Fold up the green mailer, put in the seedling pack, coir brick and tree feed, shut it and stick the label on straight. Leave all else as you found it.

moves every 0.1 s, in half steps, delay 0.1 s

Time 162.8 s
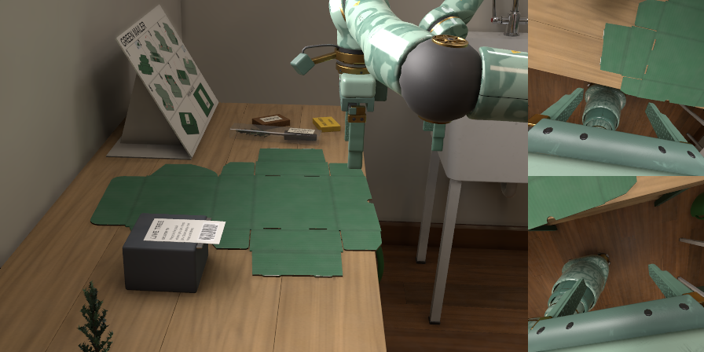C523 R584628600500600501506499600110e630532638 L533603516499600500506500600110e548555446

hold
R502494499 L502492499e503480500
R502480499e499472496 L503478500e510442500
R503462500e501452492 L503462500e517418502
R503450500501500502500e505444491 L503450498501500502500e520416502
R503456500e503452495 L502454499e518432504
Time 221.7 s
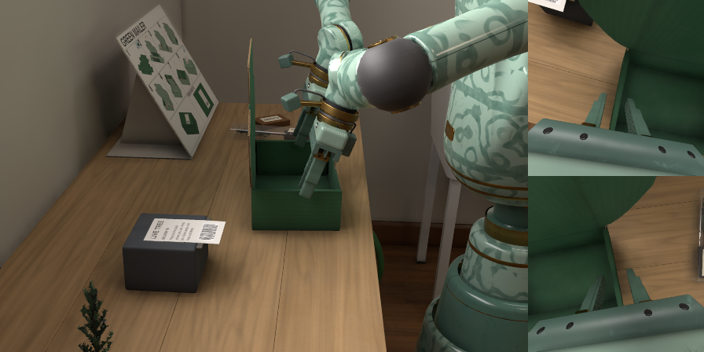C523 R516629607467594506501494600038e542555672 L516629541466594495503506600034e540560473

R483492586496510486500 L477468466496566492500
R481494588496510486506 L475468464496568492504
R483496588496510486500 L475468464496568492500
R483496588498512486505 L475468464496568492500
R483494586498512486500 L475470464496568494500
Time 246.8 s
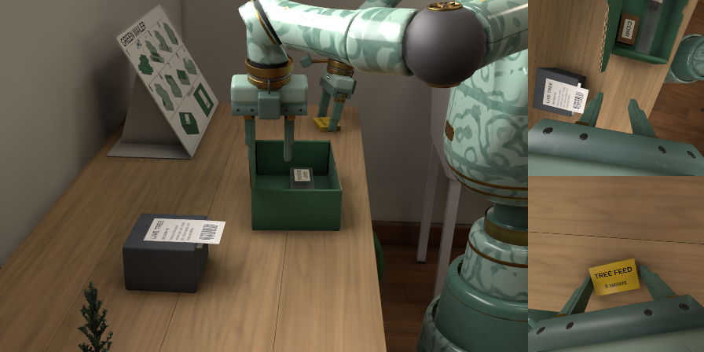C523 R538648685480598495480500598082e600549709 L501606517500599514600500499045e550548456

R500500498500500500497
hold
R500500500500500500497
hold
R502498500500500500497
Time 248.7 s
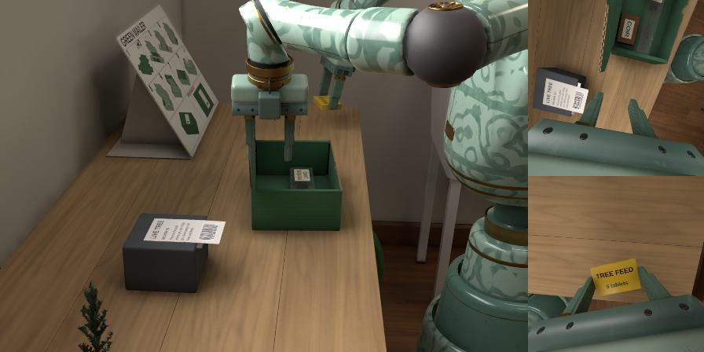C523 R538632684480598496480499598074e607545709 L501606516500599514600500499045e550548456

R481450450498504500500
R477470432500504500500
R473484418500506500500
R469492411500506500500
R468498409500506500500
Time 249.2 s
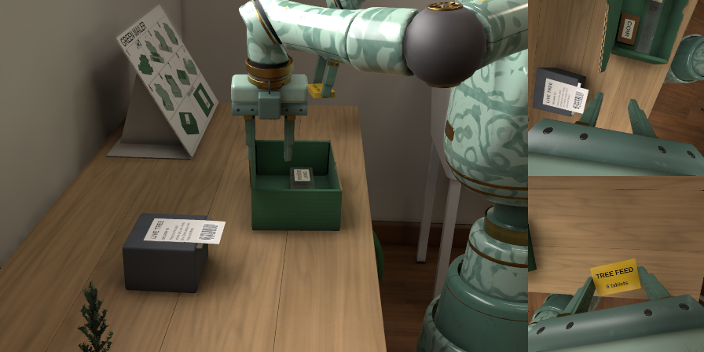C523 R531622667479598497484500599074e600546709 L501606517500599514600500499045e550548456

R468498407500506500500e408518478
R468498405500506500500e403516470
R468498407500504500500e403518460
R468498407500506500500e405516454
R468498407498506500500e409512446
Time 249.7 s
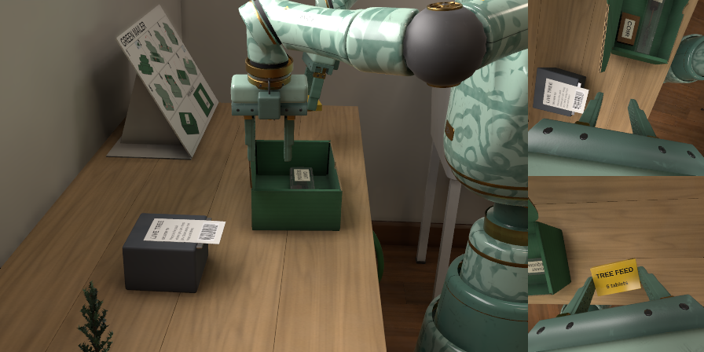C523 R522622641480598498489499599074e574552702 L501606517500599514600500499045e550548456

R468498407498506500500
R468498407500506502500
R468496409500506502500
R468496407
R468498407500504500500
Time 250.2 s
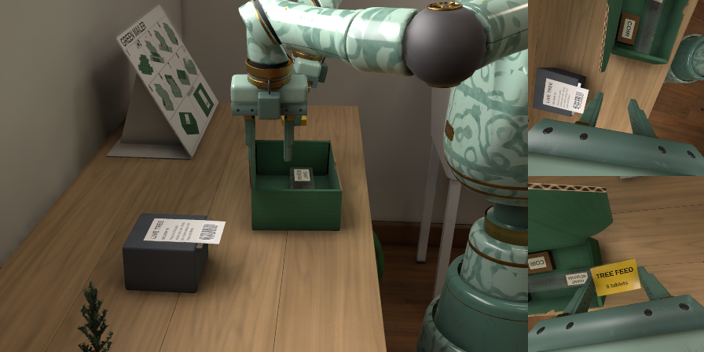C523 R513622615479598499495500600074e551554684 L501606516500599514600500499045e550548456

R470500408500506500500
R471502412498506502500
R473510418498506502500
R477514430
R487510460
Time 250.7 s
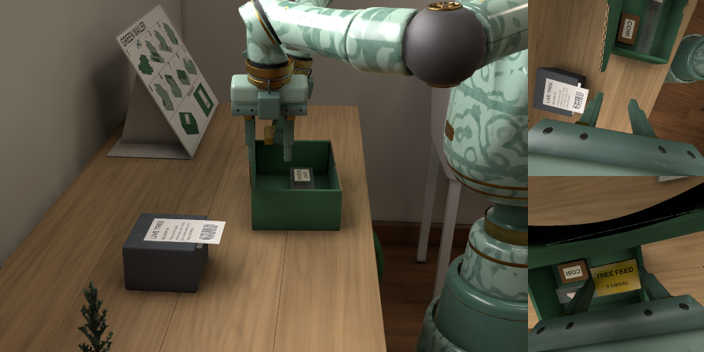C523 R504624591479598500501500600074e536556660 L501606516500599514600500499045e550548456

R496504488
hold
hold
hold
R500498500500502500500
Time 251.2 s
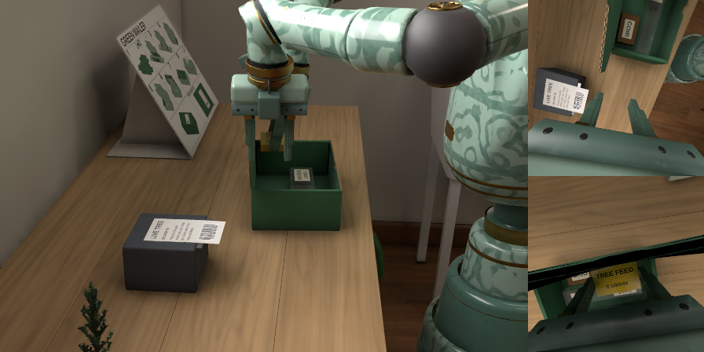C523 R503625588479598500500500600074e534557655 L501606517500599514600500499045e550548456

R502506500
R502518500
R500536500
R500554500
R502564500
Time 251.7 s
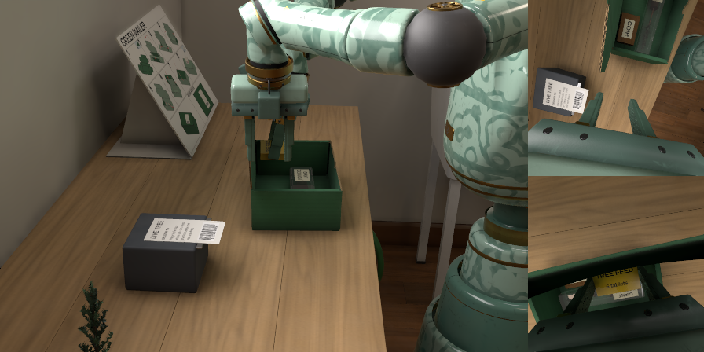C523 R503631588479598500501500600074e535560654 L501606516500599514600500499045e550548456

R502566500
R502560500
R502548500
R500530500500500500510
R500512500
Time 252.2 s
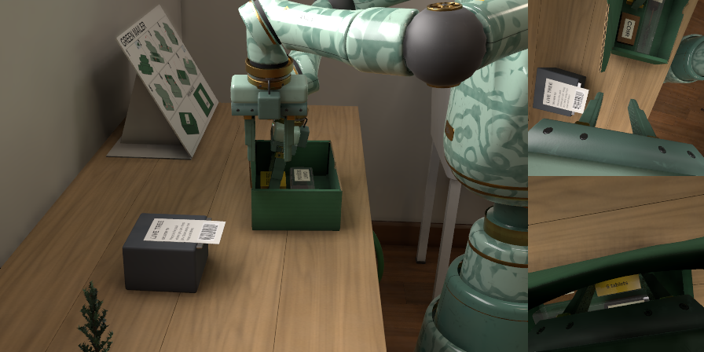C523 R503647588480598501501500600074e537570652 L501606516500599514600500499045e550548456

hold
R502498500
hold
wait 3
R500456500
R500414502
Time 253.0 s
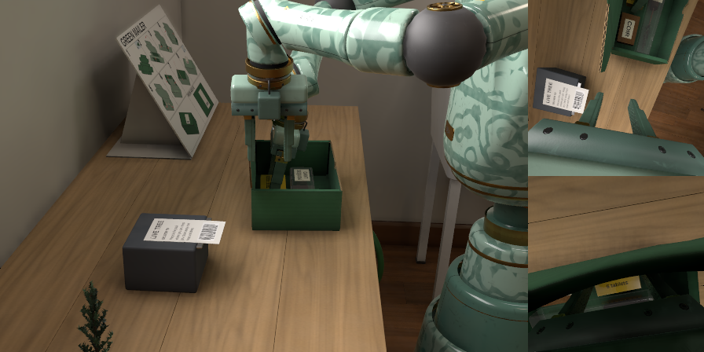C523 R503647588480598501501500600084e537571652 L501606516500599514600500499045e550548456

R504404508
R508410516500498500500
R512418530500486500500
R519430542502472498500
R525442560502458498500
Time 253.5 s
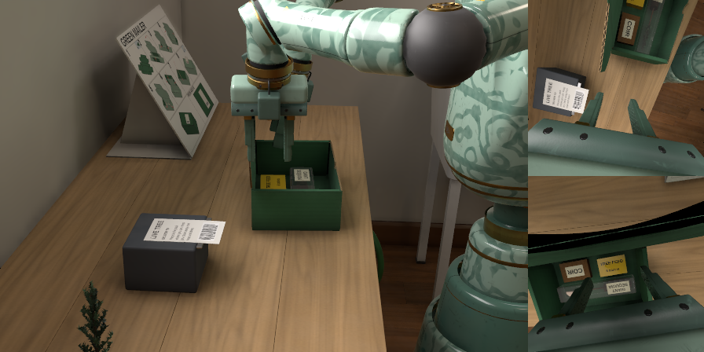C523 R505622592479598499494500600084e536558659 L501606516500599514600500499045e550548456

R531450571502450498500
R535456579502448498500
R533460583504448496500
R527464580504446496500
R519468572502446498497
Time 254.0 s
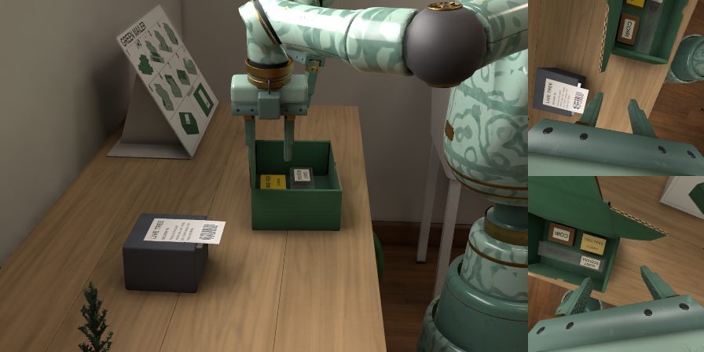C523 R513610612483598491449499586084e548551681 L501606517500599514600500499045e550548456

R503476562502440498500
R487484552504434498500
R471494540504430496497
R457500533504426496500
R448502527502426498497
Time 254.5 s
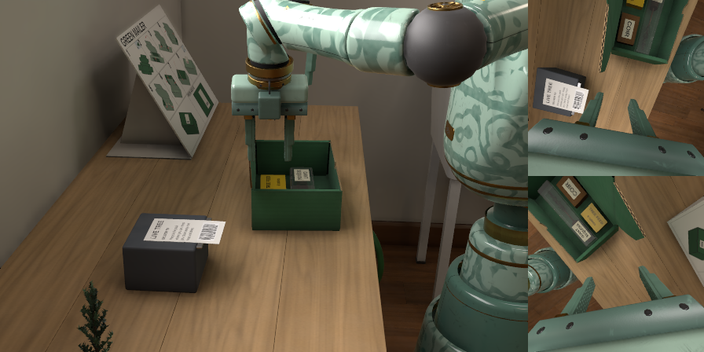C523 R510605627493599486409499541078e558550692 L501606516500599514600500499045e550548456

R450502525502430500500
R470502514502456500497
R492500504
R500498500500498502497
hold
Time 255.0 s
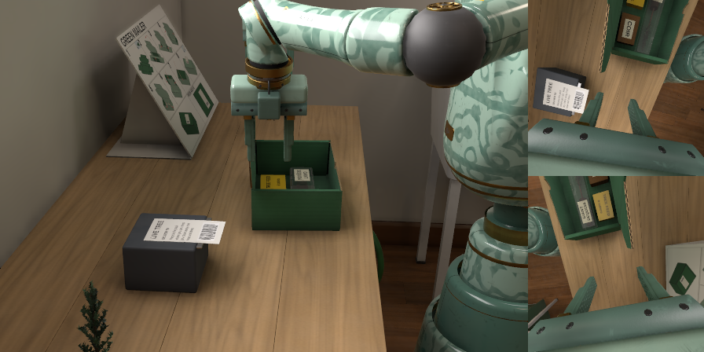C523 R502606631500599486400500501069e554552688 L501606516500599514600500499045e550548456

R502498500500502500497
hold
R500500500502500500497
hold
R502498500500500500497
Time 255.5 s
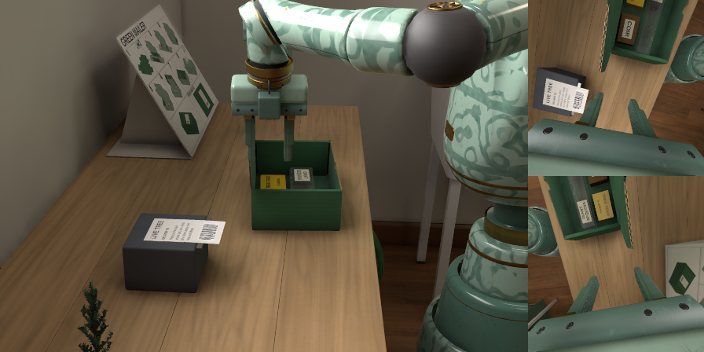C523 R502606631500599486400500501063e554552688 L501606517500599514600500499045e550548456

R502498500
R500498500500500500497
R500500500
R502500500500500500497
hold
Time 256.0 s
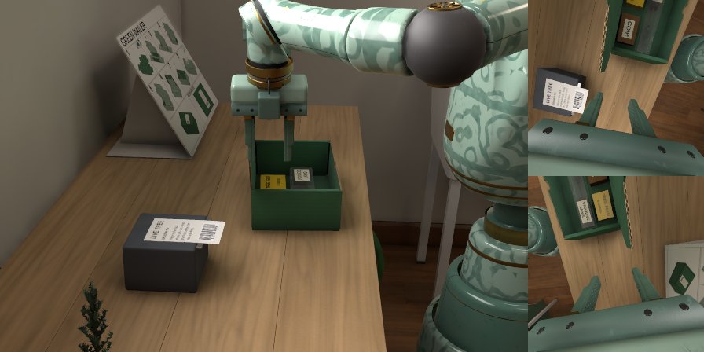C523 R502606631500599486400500501054e554552688 L501606516500599514600500499045e550548456

R502498500500500502497
R500490500e502490500 L500490500e504498500
R500474500500500500497e504478498 L502474500500500502500e506486500
R502460500e506468496 L502460500e508472502
R504450500500500500497e506460496 L502450500e506464504
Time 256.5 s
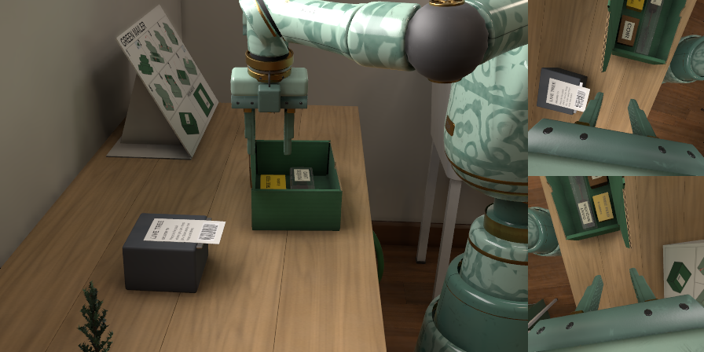C523 R502602631500599486400500501048e555549688 L501602516500599514600501499045e551547456

R502448500e506460496 L502450500e506464504
R500458500e504464496 L502458500e506466504
R500464498e504466496 L500462500e504466504
R502464498e504468496 L500466500e504470504
R502466500e504468496 L500468500e504472504
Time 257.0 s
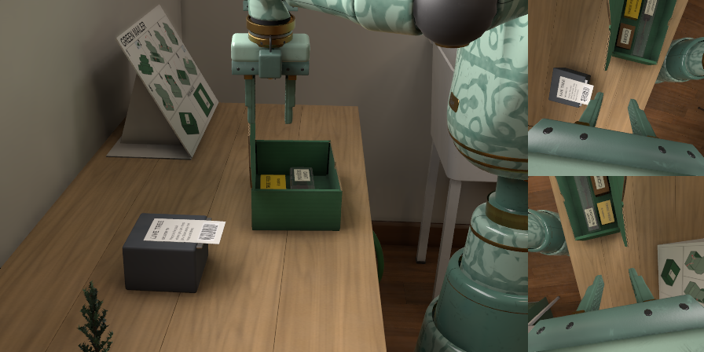C523 R502590631500599486400500501045e556539686 L501590517500599514600501499045e552537458

R500468500e504468496 L500468500e504472504
R500468500e504468496 L500466500e504470504
R500472500e504472496 L502472500e504474504
Re504484496 Le504486504
L500498500
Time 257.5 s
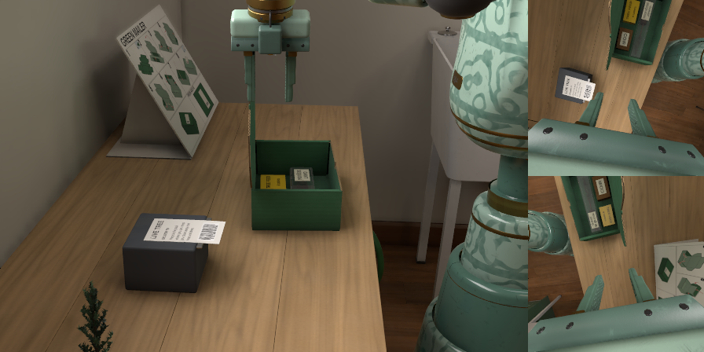C523 R502581631500599486400500501045e557530685 L501582516500599514600501499045e553529459

hold
hold
hold
R486508474500500498500 L488508526500500498500
R471522448 L475520552500500496500
